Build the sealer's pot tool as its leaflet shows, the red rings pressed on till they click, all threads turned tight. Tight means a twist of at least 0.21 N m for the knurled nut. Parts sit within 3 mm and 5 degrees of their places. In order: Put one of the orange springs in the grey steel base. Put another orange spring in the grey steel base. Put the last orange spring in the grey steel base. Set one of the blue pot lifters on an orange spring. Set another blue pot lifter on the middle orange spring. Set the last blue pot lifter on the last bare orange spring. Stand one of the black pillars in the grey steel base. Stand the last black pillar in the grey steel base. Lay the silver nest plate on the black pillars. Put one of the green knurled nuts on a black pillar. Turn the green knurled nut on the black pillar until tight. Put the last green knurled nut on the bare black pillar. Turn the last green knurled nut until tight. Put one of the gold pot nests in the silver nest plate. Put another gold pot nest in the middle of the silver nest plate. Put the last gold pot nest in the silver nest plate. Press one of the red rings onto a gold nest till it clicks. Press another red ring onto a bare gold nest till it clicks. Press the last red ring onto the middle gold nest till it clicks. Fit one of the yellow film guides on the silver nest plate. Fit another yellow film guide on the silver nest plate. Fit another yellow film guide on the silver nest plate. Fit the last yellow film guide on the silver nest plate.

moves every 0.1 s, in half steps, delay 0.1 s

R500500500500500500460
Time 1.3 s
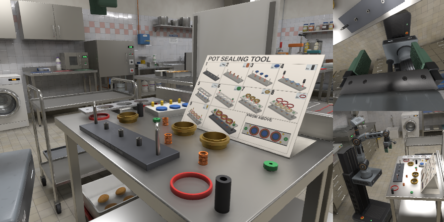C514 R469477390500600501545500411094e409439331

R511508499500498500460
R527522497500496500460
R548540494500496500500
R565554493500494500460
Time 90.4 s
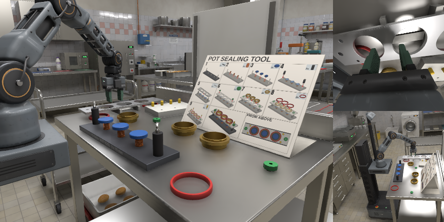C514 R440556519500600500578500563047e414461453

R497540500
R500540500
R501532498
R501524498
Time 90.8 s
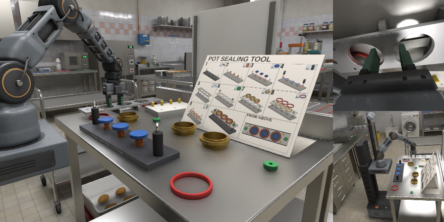C514 R439563519500600500578500563047e415463455

R500512500
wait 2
R500500500500500500460
R500500500500500500460
R500500500500500500460
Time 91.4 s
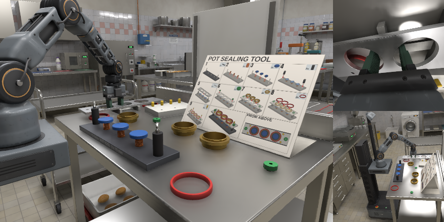C514 R439565519500600500578500563047e416465456

hold
R500500500500500500463
hold
hold
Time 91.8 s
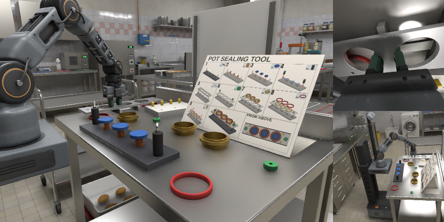C514 R439565519500600500578500563027e416465456

hold
R500490500
R501478498
R501456496501502498500
R504442490503506497500
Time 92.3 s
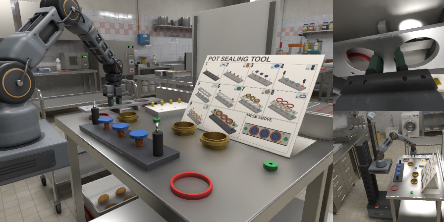C514 R439562519499600499578502562027e415463455

R505444476503512497500
R510458458501520498500
R513466442501528498500
R515468431501534498500
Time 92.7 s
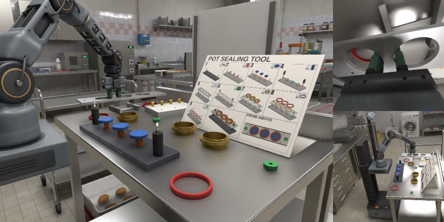C514 R441553511499600500586501550027e414456446

R516470427501534498500
R516470424500534497500
R516470424500536497500
R515470425500536497500
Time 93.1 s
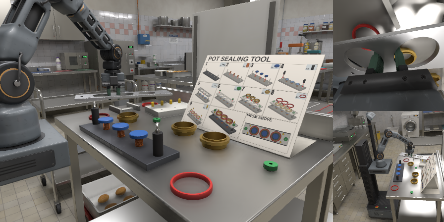C514 R445548495499600500597501525027e412448434

R516470424498534499500
R517470425498534499500
R517472425500536497500
R516476424500536497500
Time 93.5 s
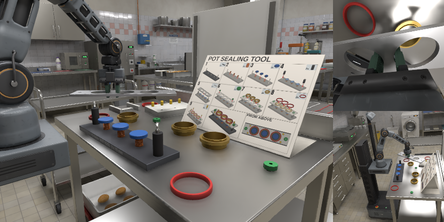C514 R448542479499600500600501498027e409443423

R516482424500536497500
R517490425498536499500
R517494425498534499500
R516496424500534497500
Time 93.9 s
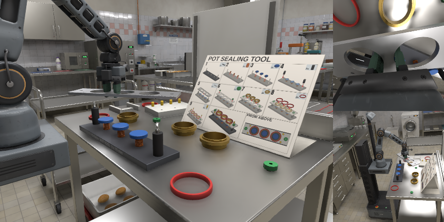C514 R452541463499600500596502472027e405441414

R516494424498536496500
R516496424497536497500
R517496425498536499500
R516496424498534499500
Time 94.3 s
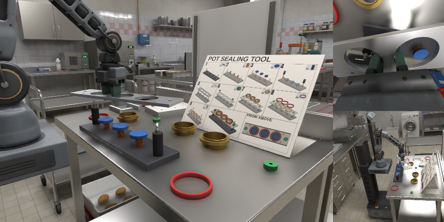C514 R455541449499600501587501450027e402440408

R516496427497534497500
R515500431497532497500
R513502445497526497500
R510500461497518497500
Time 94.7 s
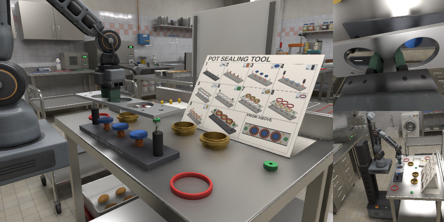C514 R458541433499600501570502428027e398439404

R506498478497510497500
R502496489
R501496496
R501496498
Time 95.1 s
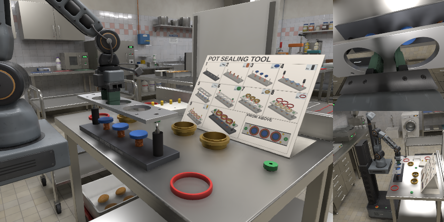C514 R459542430500600501567501425027e398439404

hold
R501496498497500497500
hold
hold
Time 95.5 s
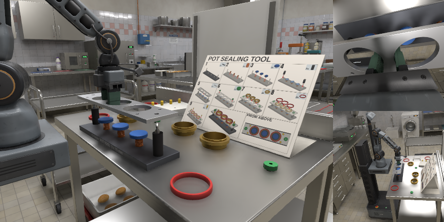C514 R459542430500600500567500425027e398439404

hold
R500498500
R500500500
R500504500
R500506500
